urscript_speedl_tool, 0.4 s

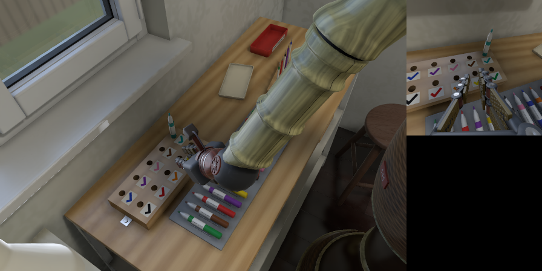R -85 667 503, -41 68 61, 75 -12 65, 19. Camera 755, -4 76 65, 100 6 0

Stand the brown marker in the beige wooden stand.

speedl(in_tool([-0.091, -0.052, -0.066, 0.19, -0.70, -0.19]), a=5)
rq_move(217)
